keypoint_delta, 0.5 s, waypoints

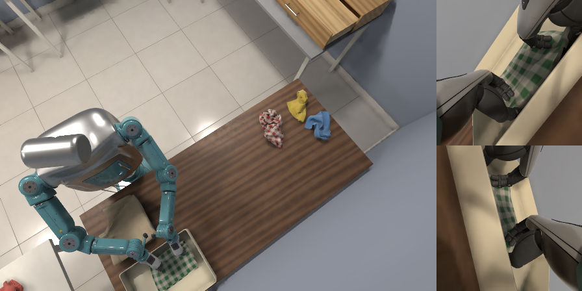R -350 1450 -245, -19 93 -32, 87 0 -50, 28, tips 15 25 124, 21 69 125, 4 69 125. L -212 1451 -152, 10 99 5, -41 0 91, 28, tips 15 -25 124, 21 -69 126, 4 -68 125. Base. Camera 1487, 0 96 29, 100 0 0

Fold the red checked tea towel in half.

R498452503511501492503497495t500499501i500500500m500500500 L497452502507501488503498497t500500500i500500500m500500500
